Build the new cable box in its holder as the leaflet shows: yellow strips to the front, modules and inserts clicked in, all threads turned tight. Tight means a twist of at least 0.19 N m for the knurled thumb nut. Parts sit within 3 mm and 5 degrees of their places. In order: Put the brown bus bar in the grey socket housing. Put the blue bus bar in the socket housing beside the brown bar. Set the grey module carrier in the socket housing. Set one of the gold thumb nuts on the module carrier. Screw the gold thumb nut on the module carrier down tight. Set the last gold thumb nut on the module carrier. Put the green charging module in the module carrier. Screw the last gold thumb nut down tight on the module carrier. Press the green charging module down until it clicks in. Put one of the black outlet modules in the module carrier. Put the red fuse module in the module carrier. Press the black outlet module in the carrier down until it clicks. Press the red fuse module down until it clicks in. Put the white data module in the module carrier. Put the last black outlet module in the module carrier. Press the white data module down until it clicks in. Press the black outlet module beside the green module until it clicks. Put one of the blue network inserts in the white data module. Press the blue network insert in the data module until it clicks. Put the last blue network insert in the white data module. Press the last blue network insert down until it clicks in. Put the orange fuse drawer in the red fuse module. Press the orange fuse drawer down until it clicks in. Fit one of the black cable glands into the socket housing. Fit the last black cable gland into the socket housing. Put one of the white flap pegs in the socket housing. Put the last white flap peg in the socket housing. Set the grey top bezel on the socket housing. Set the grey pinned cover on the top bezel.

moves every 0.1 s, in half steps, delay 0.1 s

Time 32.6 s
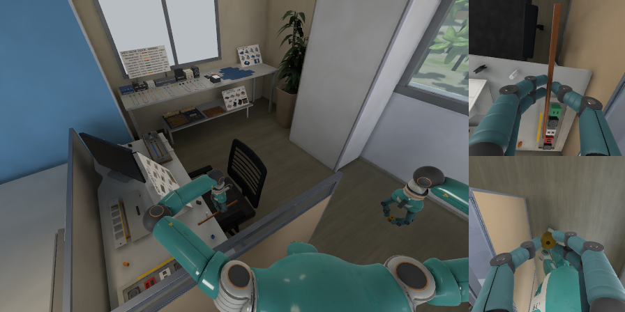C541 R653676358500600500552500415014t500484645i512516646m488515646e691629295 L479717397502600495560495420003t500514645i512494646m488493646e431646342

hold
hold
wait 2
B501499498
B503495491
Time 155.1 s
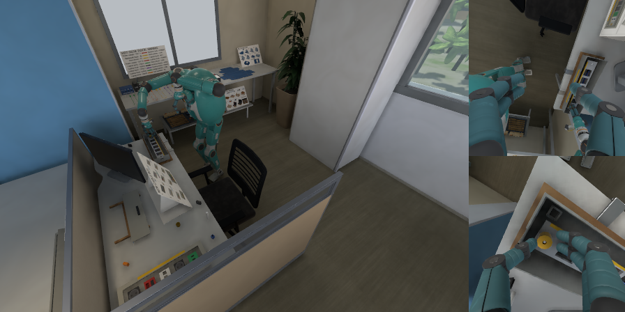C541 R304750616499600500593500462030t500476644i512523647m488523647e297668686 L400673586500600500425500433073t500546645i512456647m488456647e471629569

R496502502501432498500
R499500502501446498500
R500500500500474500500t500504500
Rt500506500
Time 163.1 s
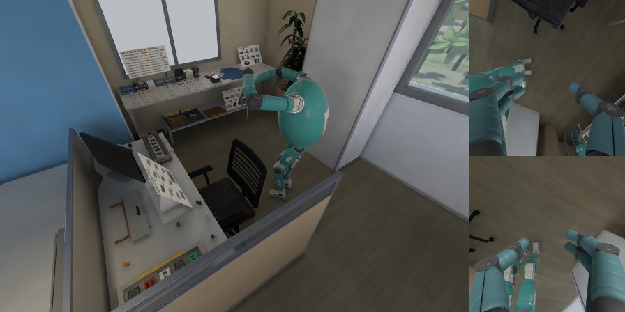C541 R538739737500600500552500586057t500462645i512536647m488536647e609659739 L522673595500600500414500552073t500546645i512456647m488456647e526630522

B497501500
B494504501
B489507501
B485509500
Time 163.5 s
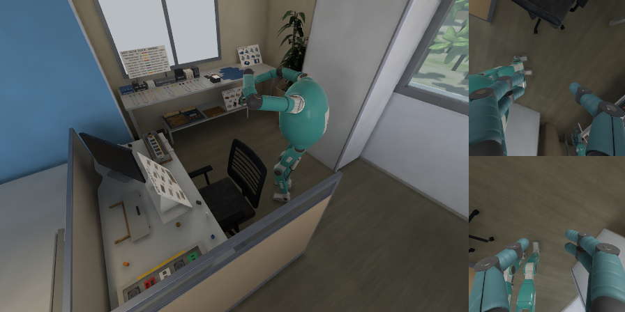C541 R539739736501600499552500586057t500462645i512536647m488536647e610659738 L523673594500600499415500552073t500546645i512456647m488456647e527630520

B481512500
B477514501
B473516501
B469519501
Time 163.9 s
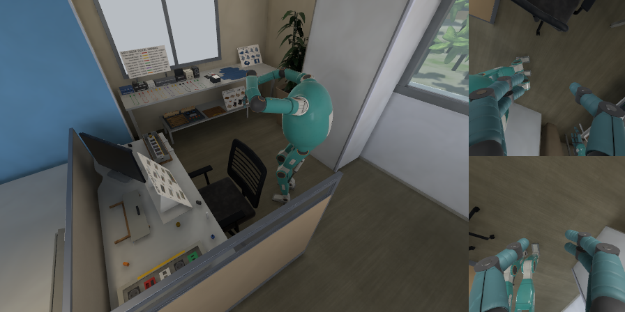C541 R544739728501600500552500586057t500462645i512536647m488536647e615659730 L528673585500600500414500552073t500546645i512456647m488456647e533630512

B466521501
B463523501
B459525502
B457526502
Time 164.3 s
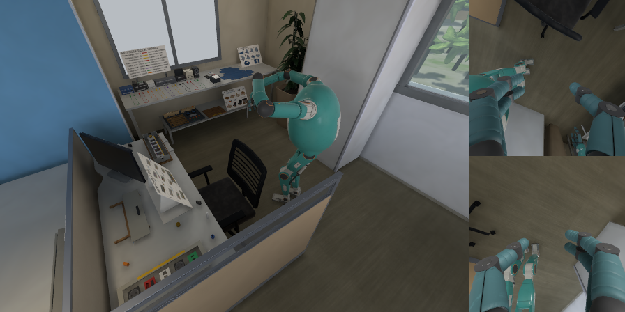C541 R553739713501600500551500586057t500462645i512536647m488536647e624659715 L538673570500600500414500551073t500546645i512456647m488456647e542629497

B454528502
B451530501
B449532502
B447533502
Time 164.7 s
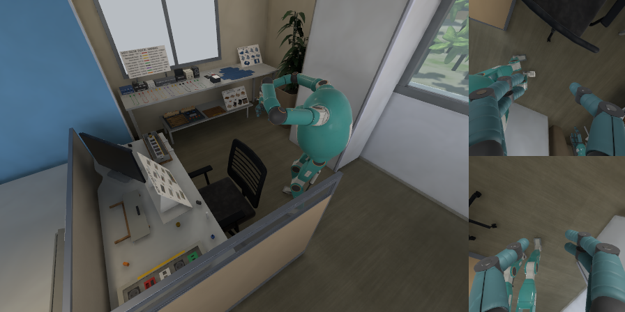C541 R566739692501600500551500586057t500462645i512536647m488536647e637659695 L551673549500600500414500551073t500546645i512456647m488456647e556630476

B444534502
B442535502
B441536502
B439537502
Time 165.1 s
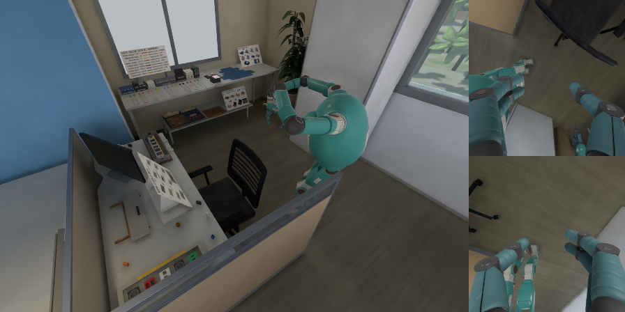C541 R581739667501600500550500586057t500462645i512536647m488536647e651659670 L567673525500600500414500550073t500546645i512456647m488456647e572630452

B439538502
B438538502
B438538502
B438538503
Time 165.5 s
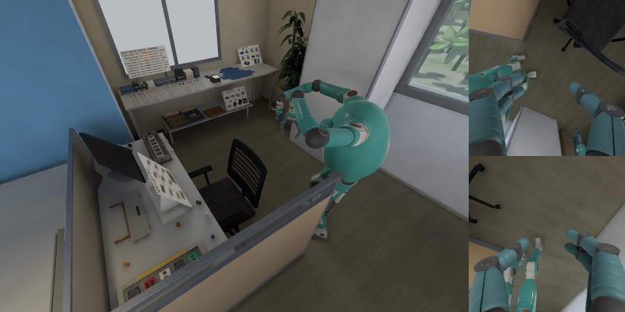C541 R598739640501600500550500587057t500462645i512536647m488536647e669659643 L585673497500600500413500550073t500546645i512456647m488456647e591630424

B438538503
B437538502
B439537502
B440537502
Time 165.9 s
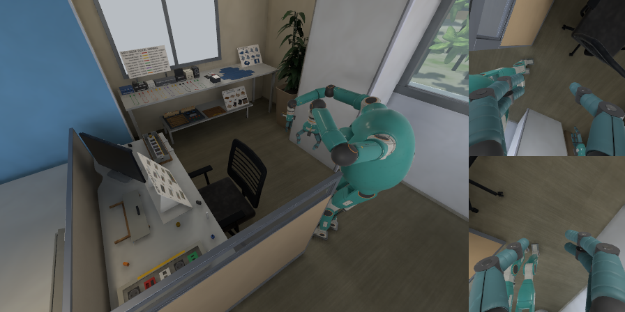C541 R615739612501600500549500587057t500462645i512536647m488536647e686659616 L603673469500600500413500549073t500546645i512456647m488456647e610630396

B441536502
B442536502
B444535502
B447533502
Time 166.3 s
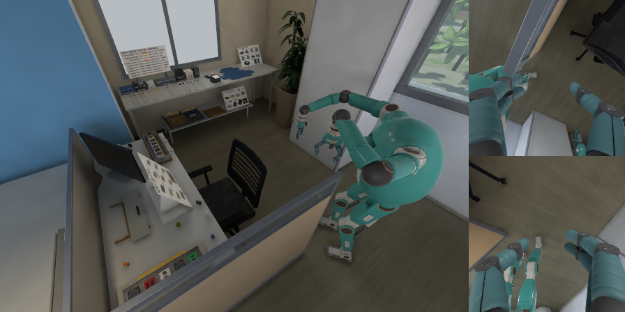C541 R632739586501600500548500587057t500462645i512536647m488536647e703659590 L621673443500600500413500549073t500546645i512456647m488456647e628630370

B448531502
B451530502
B454529502
B457527501
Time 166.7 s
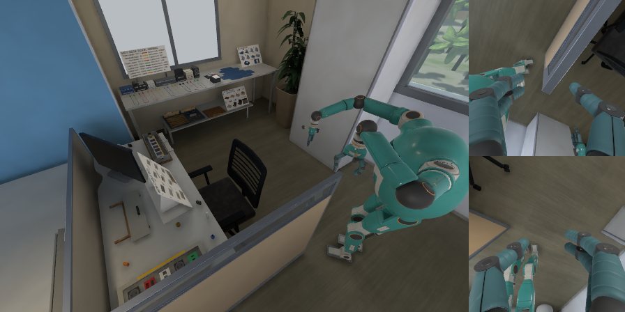C541 R647739563501600500548500588057t500462645i512536647m488536647e717659568 L637673420500600500412500548073t500546645i512456647m488456647e644630347

B459525501
B462523501
B466521501
B469519501
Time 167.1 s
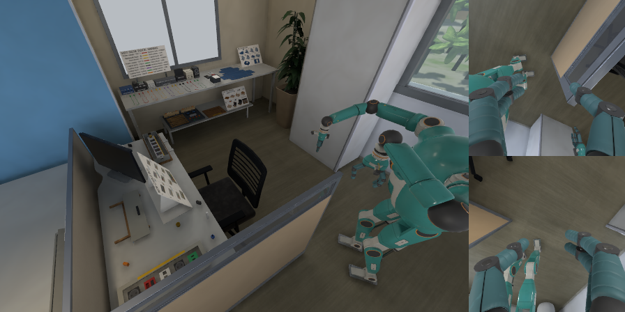C541 R659739545501600500548500588057t500462645i512536647m488536647e729659550 L649673401500600500412500548073t500546645i512456647m488456647e657630329

B472516501
B477514501
B481512501
B485510501
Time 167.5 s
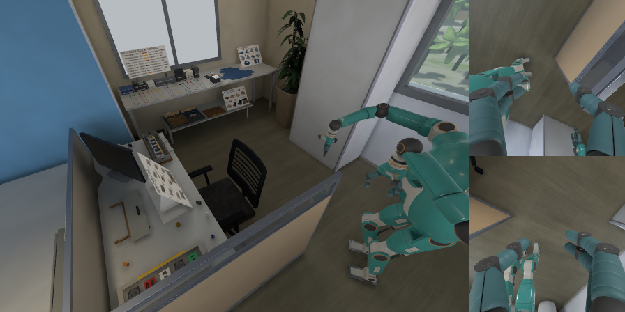C541 R667739533500600500547500588057t500462645i512536647m488536647e737659538 L658672389500600500412500547073t500546645i512456647m488456647e665630317

B488507501
B492504500
hold
B503503503
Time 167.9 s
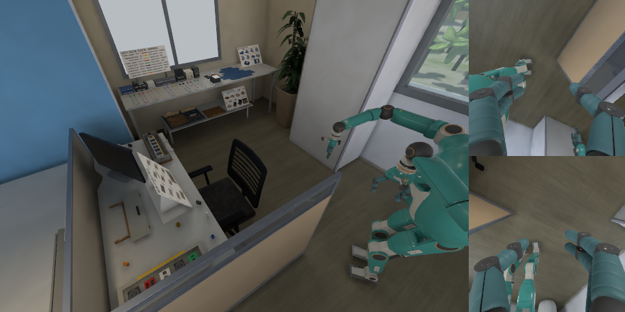C541 R670739527501600500547500588057t500462645i512536647m488536647e741659533 L661673384500600500412500547073t500546645i512456647m488456647e669630312

B509507510
B516512519
B523517527
B529522534
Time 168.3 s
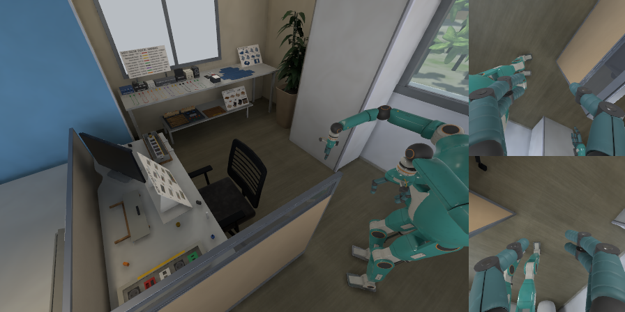C541 R662739524500600500545500590057t500462645i512536647m488537647e733659531 L658672380499600500411500545073t500546645i512456647m488456647e668630308

B534527540
B539531546
B543533551
B546536555
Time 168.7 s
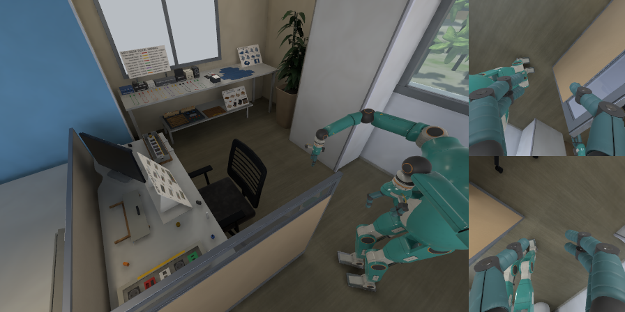C541 R631739505501600500533500594057t500462645i512536647m488537647e700659521 L644672362500600500406500534073t500546645i512456647m488456647e662630291

B548538557
B549539558
B548538558
B547537557
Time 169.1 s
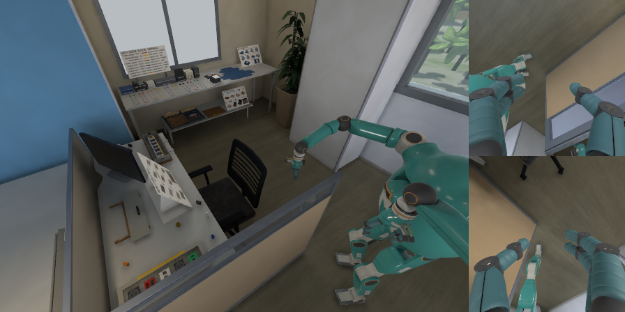C541 R589739472501600500516500599057t500462645i512536647m488537647e655659500 L627673334500600500401500517073t500546645i512456647m488456647e658630267

B545536554
B542534551
B537529545
B533525539
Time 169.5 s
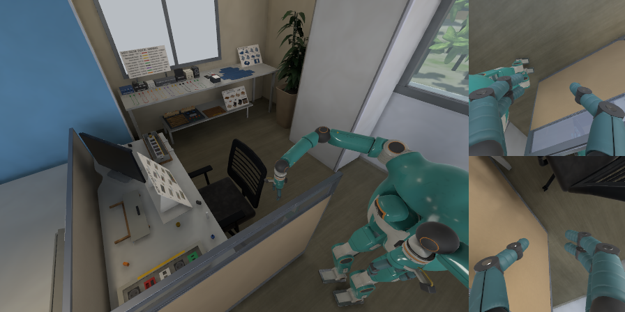C541 R555739433501600500500500600057t500462645i512536647m488536647e615659472 L616673303500600500400500500073t500546645i512456647m488456647e658629243

B528521533
B521516525
B515511517
B508506509
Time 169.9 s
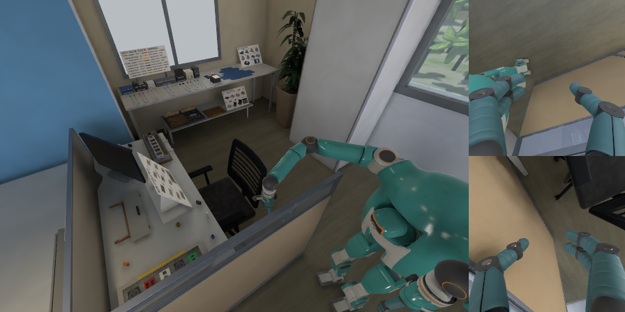C541 R538739407501600500489500599057t500462645i512536647m488536647e594659452 L612673284500600500401500489073t500546645i512456647m488456647e660630229

B504502503
B509501501
B519503502
B530506504
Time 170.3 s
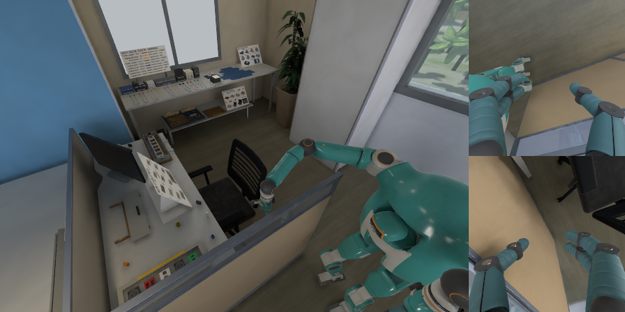C541 R535738403500600500487500599057t500462645i512536647m488537647e589659448 L611672281500600500401500488073t500546645i512456647m488456647e659629226

B539509505
B547511506
B554512507
B558512508
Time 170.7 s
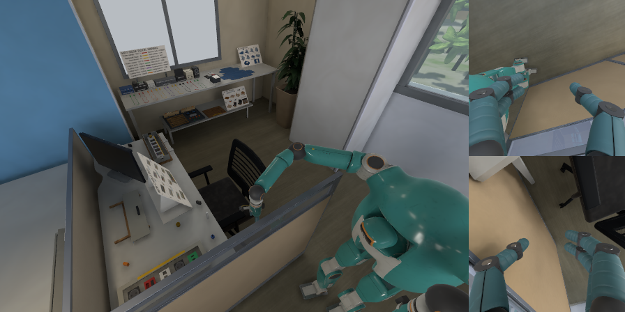C541 R519739393501600500486500599057t500462645i512536647m488536647e573659440 L597673273500600500401500486073t500546645i512456647m488456647e646630219

B562513508
B564514508
B565514508
B564514508
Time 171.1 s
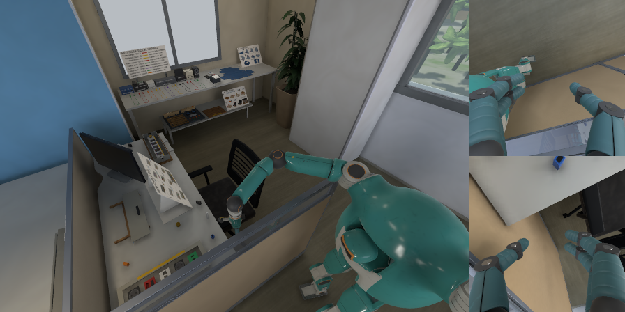C541 R493739378501600500484500599057t500462645i512536647m488536647e546659425 L573673259500600500401500484073t500546645i512456647m488456647e624630206

B561513508
B557512508
B551511507
B543510505
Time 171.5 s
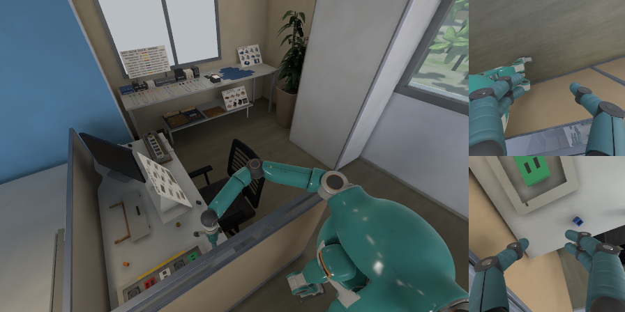C541 R467739361501600500481500598057t500462645i512536647m488536647e518659410 L550673244500600500402500481073t500546645i512456647m488456647e602630193

B535508504
B527506504
B517503503
B507501501
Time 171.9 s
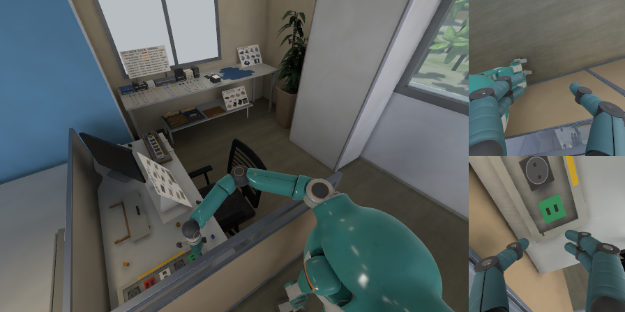C541 R451739351501600500480500598057t500462645i512536647m488536647e502659400 L536673235500600500402500480073t500546645i512456647m488456647e590630185

hold
hold
hold
hold
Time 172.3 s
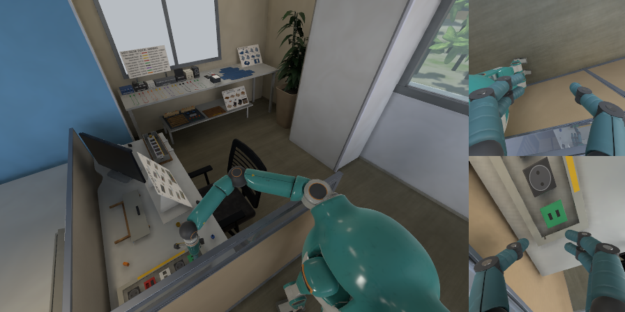C541 R450739350501600500480500598057t500462645i512536647m488536647e501659399 L536672235500600500402500480073t500546645i512456647m488456647e588629184

hold
hold
hold
R474500501500474500500
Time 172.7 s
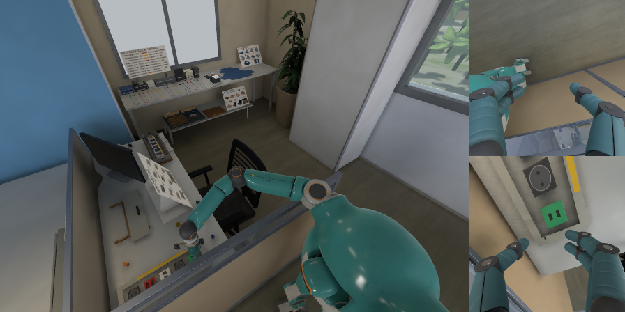C541 R450739350501600500480500598057t500462645i512536647m488537647e501659399 L535673234500600500402500480073t500546645i512456647m488456647e588630184

R448504502500448500500
R452524502500452500500
R468542502500468500500
R485532502499482502500
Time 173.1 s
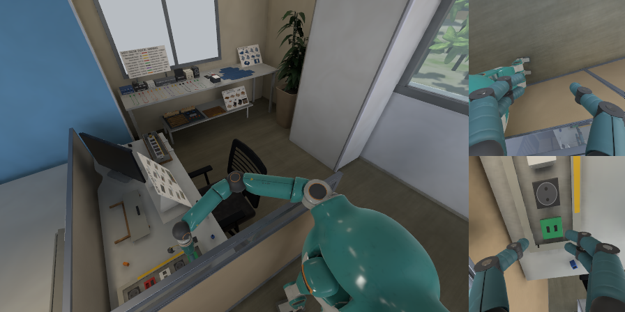C541 R442741350501600500454500589057t500462645i512536647m488537647e499662394 L535673234500600500402500480073t500546645i512456647m488456647e588629184

R496510500501494503500
hold
hold
hold
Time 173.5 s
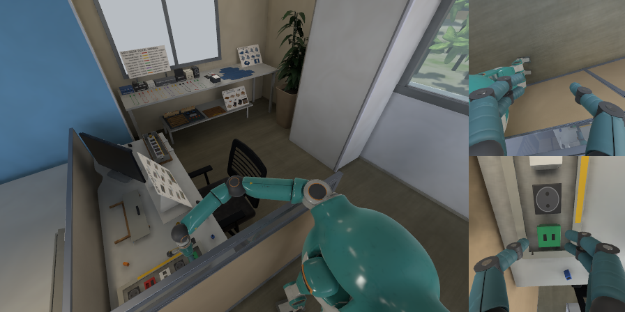C541 R440745350500600500447500585057t500462645i512536647m488537647e499665391 L535673234500600500402500480073t500546645i512456647m488456647e588629184

hold
hold
R506524510
R509550517498500499500
R508552514
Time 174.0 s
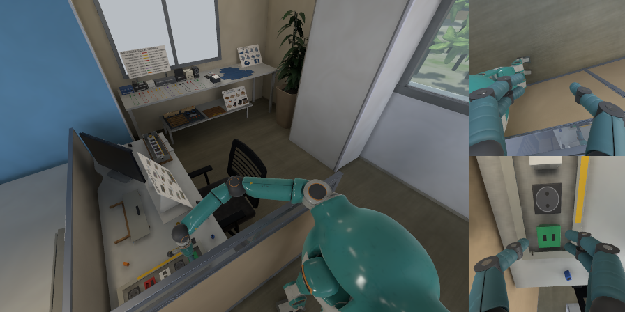C541 R441747351500600500447500585057t500462645i512536647m488537647e499666392 L535673234500600500402500480073t500546645i512456647m488456647e588629184

R502536504
R500520500
hold
hold
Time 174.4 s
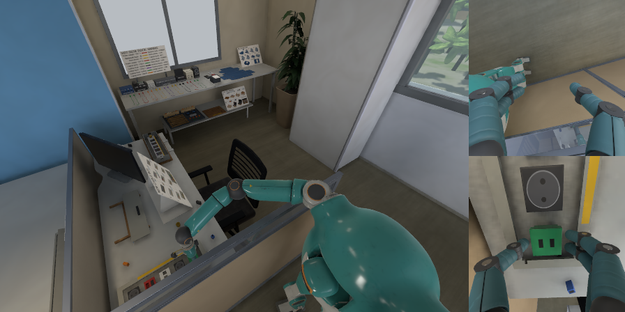C541 R442756353500600499447501585057t500462645i512536647m488537647e499670391 L535673234500600500402500480073t500546645i512456647m488456647e588630184

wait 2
Rt500505500i500495500m500495500
hold
Rt500505500i500495500m500495500
Rt500505500i500495500m500495500
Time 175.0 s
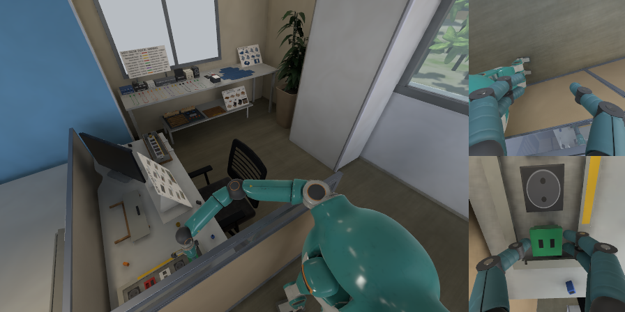C541 R442756353500600500447500585049t500466646i512533647m488533647e499670391 L535673234500600500402500480073t500546645i512456647m488456647e588630184

Rt500505500i500495500m500495500
Rt500501500i500499500m500498500
Rt500511497i500492498m500492498
Rt500522493i500484496m500484496
Rt500530489i500477493m500477493
hold
Rt500529489i500476493m500476493
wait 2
R500474500 Lt500491500i500508500m500508500
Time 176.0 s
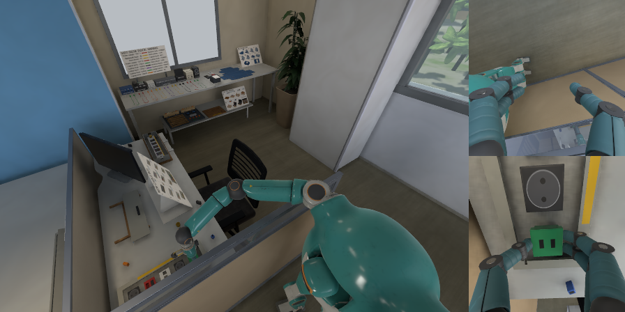C541 R442756353500600500447500585042t500471645i512530646m488530647e499670391 L535673234500600500402500480073t500546645i512456647m488456647e588630184

R500446500500502500500 Lt500488500i500512500m500512500
R502422501500504500500 Lt500488500i500512500m500512500
R509414508500508500500 Lt500488500i500512500m500512500
R529424526500520500500 Lt500497500i500502500m500502500
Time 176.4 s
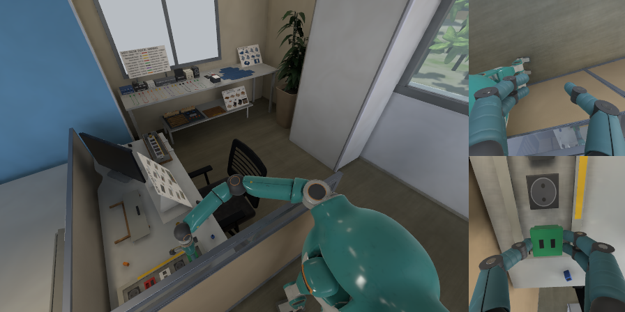C541 R442745353500600500448500586042t500471645i512530646m488530647e500664395 L535673234500600500402500480053t500535645i512466647m488465647e588629184

R550444546500528500500 Lt500491498i500507499m500507499
R561462555498534499500 Lt500499500i500502500m500502500
R562472556498538499500 Lt500492499i500507499m500507499
R562478556501538498500 Lt500500501i500501500m500502500
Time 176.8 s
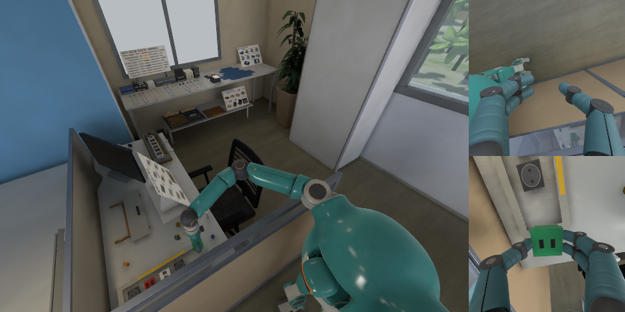C541 R451732361499600499466500594042t500471645i512530646m488530647e505654410 L535673234500600500402500480037t500527645i512473646m488472646e588630184

R563478554501536498500 Lt500495499i500505499m500505499
R563478554498538499500e552464561 Lt500503501i500499501m500499501
R561478555498538499500e553462555
R561478555501538498500 Lt500503501
